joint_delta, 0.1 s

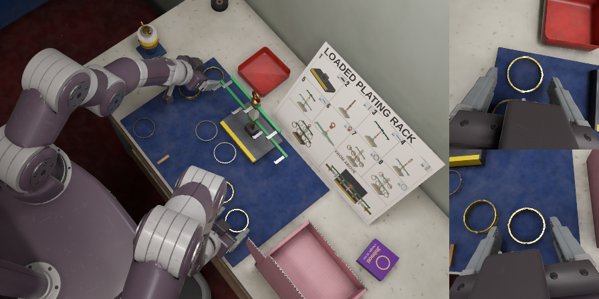R joints -30 61 62 84 15 -70 10, 353 -83 51, 68 11 -72, 16 -99 0, 77. L joints 18 62 82 1 99 12 -114, 573 309 57, 63 -1 -78, -1 -100 0, 80. Torso joints 884. Base. Camera 165 -273 1387, 21 26 -94, 78 -62 1

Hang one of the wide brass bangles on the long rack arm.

R521512484481490520484501 L500500501499500500500500 B500500500
